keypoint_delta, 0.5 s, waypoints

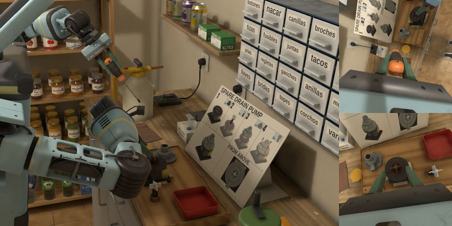R -55 724 1279, 61 76 21, 34 0 -94, 56. L -188 531 1530, 62 77 -13, -76 56 -32, 32. Base. Camera 877, 1 42 91, 100 -3 0

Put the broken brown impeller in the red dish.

R527536509502498502502499502 L500500500525482510475518490 B500500500
